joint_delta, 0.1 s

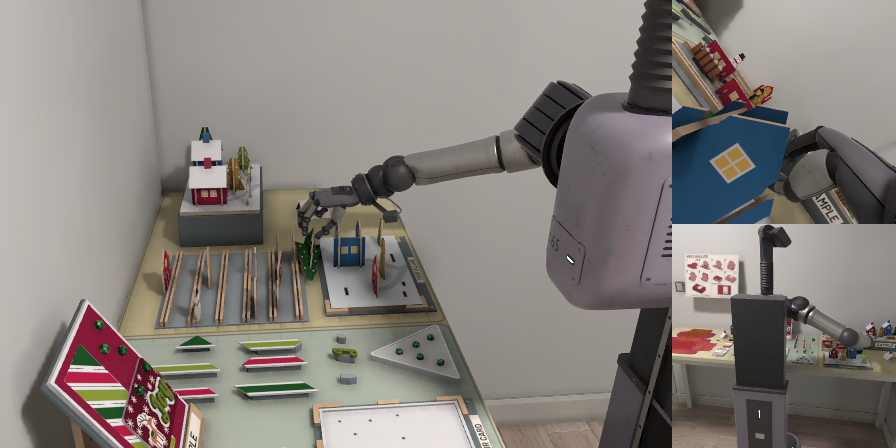R joints 124 125 41 89 -45 -22 -79, 366 -537 45, 44 -8 -89, 90 4 44, 16, tips 13 25 104, 20 53 106, 5 54 105, -8 34 56. Torso joints 796. Base. Camera 451 622 614, -10 -90 -43, -99 11 1

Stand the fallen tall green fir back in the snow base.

R519498482488502500491501t500500500i500500500m500500500r500500499 B500500500
